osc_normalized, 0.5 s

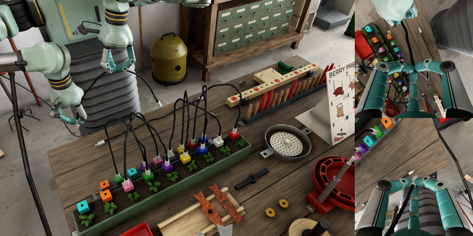R 418 -164 204, -1 2 -100, -90 -45 0, 7, tips 0 -13 144, 9 6 143, -9 6 144. L 431 -13 354, 0 -21 -98, -100 -9 2, 3, tips 0 11 133, 6 -5 131, -7 -6 133. Base. Camera 1106 -185 802, -62 36 -70, 51 86 0

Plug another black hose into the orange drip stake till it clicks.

[0.283, -0.055, -0.010, 0.134, -0.019, -0.019, 0.72, 0.000, 0.000, 0.000, 0.000, 0.000, 0.000, 0.000, 0.000, 0.000, 0.137, -0.139, -0.038, -0.124, 0.075, 0.216, 1.00, 0.000, 0.000, 0.000, 0.000, 0.000, 0.000, 0.000, 0.000, 0.000, 0.000, 0.000, 0.000]
